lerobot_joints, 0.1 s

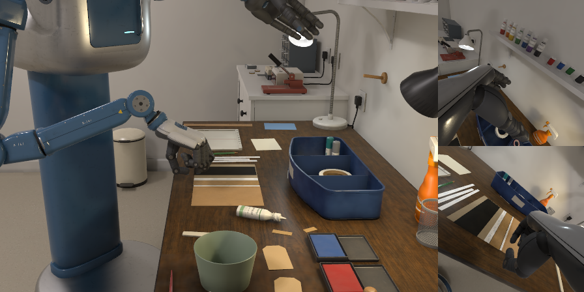R joints 0 20 -58 126 -3 -67 20, 385 102 44, 9 7 -99, 72 69 11, 5, tips 24 47 155, 25 86 156, 9 61 105, -14 57 94, -31 55 84. L joints 129 48 -133 143 61 -112 -149, 597 370 489, 79 17 -59, 26 -96 6, 136, tips 21 15 175, 30 -148 177, 6 -149 178, -18 -150 173, -40 -147 146. Torso joints 466. Camera 1356 -804 595, -65 69 -33, 73 69 0
{"right_j1.pos": 0.2, "right_j2.pos": 20.5, "right_j3.pos": -58.0, "right_j4.pos": 125.8, "right_j5.pos": -3.5, "right_j6.pos": -67.2, "right_j7.pos": 19.8, "right_grip.pos": 4, "right_thumb_x.pos": 24.2, "right_thumb_y.pos": 47.3, "right_thumb_z.pos": 154.6, "right_index_x.pos": 25.1, "right_index_y.pos": 85.9, "right_index_z.pos": 156.5, "right_middle_x.pos": 9.0, "right_middle_y.pos": 61.4, "right_middle_z.pos": 104.9, "right_ring_x.pos": -13.9, "right_ring_y.pos": 57.2, "right_ring_z.pos": 94.0, "right_little_x.pos": -30.6, "right_little_y.pos": 55.3, "right_little_z.pos": 84.5, "left_j1.pos": 129.0, "left_j2.pos": 48.0, "left_j3.pos": -132.5, "left_j4.pos": 143.0, "left_j5.pos": 60.6, "left_j6.pos": -111.7, "left_j7.pos": -148.8, "left_grip.pos": 100, "left_thumb_x.pos": 21.3, "left_thumb_y.pos": 15.4, "left_thumb_z.pos": 175.3, "left_index_x.pos": 29.9, "left_index_y.pos": -148.4, "left_index_z.pos": 177.0, "left_middle_x.pos": 5.6, "left_middle_y.pos": -149.0, "left_middle_z.pos": 177.9, "left_ring_x.pos": -17.8, "left_ring_y.pos": -149.9, "left_ring_z.pos": 172.6, "left_little_x.pos": -39.9, "left_little_y.pos": -147.0, "left_little_z.pos": 145.9, "t1.pos": 466.4}

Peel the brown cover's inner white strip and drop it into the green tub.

{"right_j1.pos": 1.3, "right_j2.pos": 18.3, "right_j3.pos": -58.9, "right_j4.pos": 122.9, "right_j5.pos": -2.1, "right_j6.pos": -70.9, "right_j7.pos": 19.7, "right_grip.pos": 4, "right_thumb_x.pos": 24.3, "right_thumb_y.pos": 47.4, "right_thumb_z.pos": 154.6, "right_index_x.pos": 25.0, "right_index_y.pos": 86.0, "right_index_z.pos": 156.5, "right_middle_x.pos": 8.8, "right_middle_y.pos": 61.7, "right_middle_z.pos": 104.6, "right_ring_x.pos": -13.9, "right_ring_y.pos": 57.3, "right_ring_z.pos": 93.9, "right_little_x.pos": -30.4, "right_little_y.pos": 55.3, "right_little_z.pos": 84.6, "left_j1.pos": 129.0, "left_j2.pos": 48.0, "left_j3.pos": -132.5, "left_j4.pos": 143.1, "left_j5.pos": 60.5, "left_j6.pos": -111.7, "left_j7.pos": -148.7, "left_grip.pos": 100, "left_thumb_x.pos": 21.3, "left_thumb_y.pos": 15.4, "left_thumb_z.pos": 175.3, "left_index_x.pos": 29.9, "left_index_y.pos": -148.4, "left_index_z.pos": 177.0, "left_middle_x.pos": 5.6, "left_middle_y.pos": -149.0, "left_middle_z.pos": 177.9, "left_ring_x.pos": -17.8, "left_ring_y.pos": -149.9, "left_ring_z.pos": 172.6, "left_little_x.pos": -39.9, "left_little_y.pos": -147.0, "left_little_z.pos": 145.9, "t1.pos": 466.7}
